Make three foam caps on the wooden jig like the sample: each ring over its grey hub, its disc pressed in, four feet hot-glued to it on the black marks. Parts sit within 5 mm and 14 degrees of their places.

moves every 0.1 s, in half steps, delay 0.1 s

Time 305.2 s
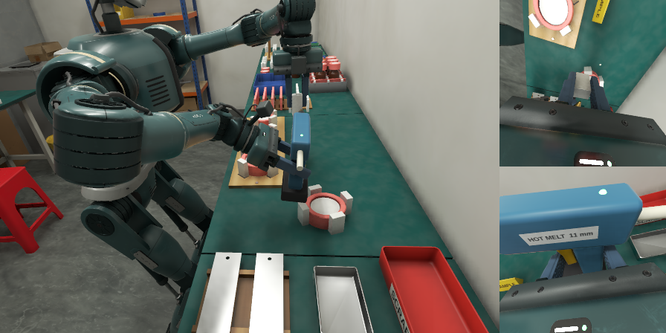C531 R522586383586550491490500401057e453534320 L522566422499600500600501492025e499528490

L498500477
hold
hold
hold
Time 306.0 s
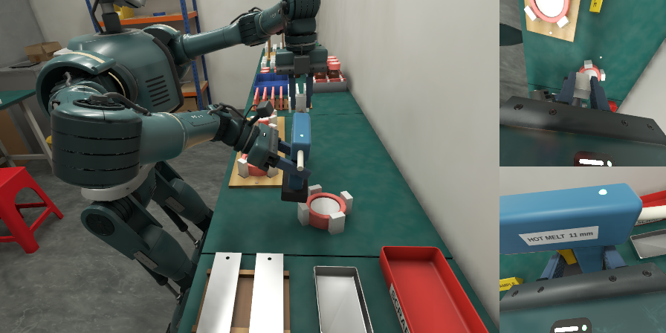C531 R522586383586550492491500400052e452534320 L522566418500600500600500491025e499528487

R498498499500502500490
R498498499500500500490
R499498502502500501490
hold
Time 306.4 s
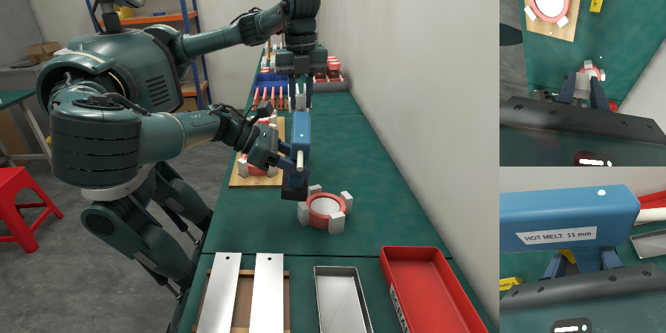C531 R522586383586550492490500400051e452534320 L522566418500600500600500491025e499528487

hold
hold
R498498499500500500508
hold
R500498500501500498508
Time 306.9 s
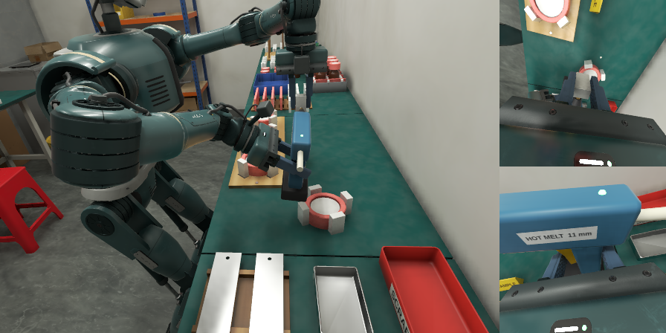C531 R522586383586550492490500400053e452534320 L522566418500600500600500491025e499528487

hold
R500498500500500500508
R498498501
R498498501500500500508
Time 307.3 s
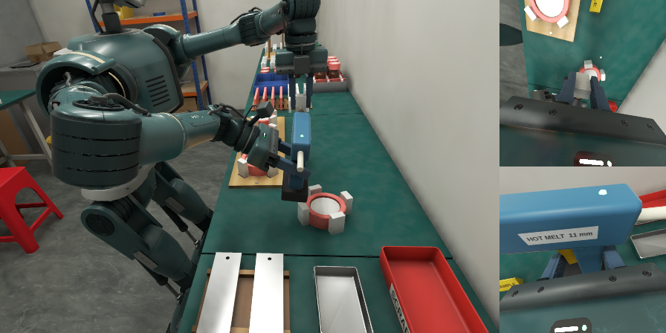C531 R522586383586550492490500400056e452534320 L522566418500600500600500491025e499528487

hold
R500498500500500500508
Re501494502
R500498500500500500508
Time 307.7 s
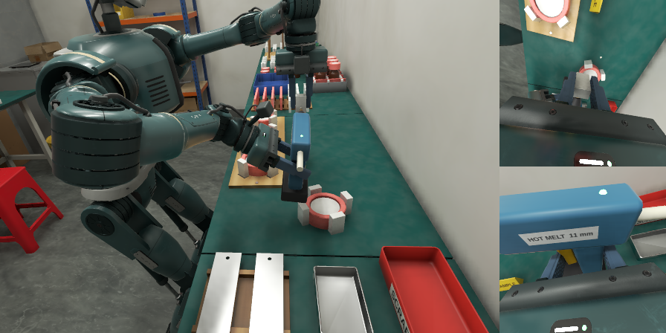C531 R522586383586550492490500400057e453534320 L522566418500600500600500491025e499528487

hold
L501500504
L502500530
L500504558500498500500e505488564
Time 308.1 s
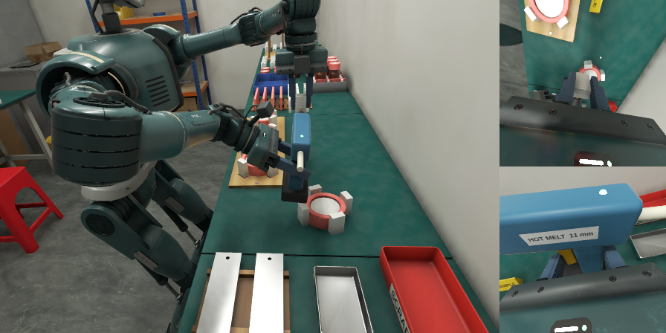C531 R522586383586550492490500400058e453533320 L523566420500600500600500491025e499528490

L491514585500492500500e503490594
L482524601500486500500
L474532607499482502500
R499496502 L470534608499480502500
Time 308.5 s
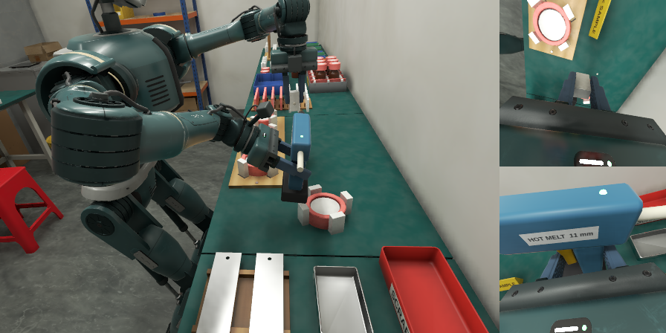C531 R522586383586550492490500400058e453533320 L519571441500600500600500500025e499529513

L470534608500480500500
L470536608500478500500
L470536606501478502500
L470536608501480502500
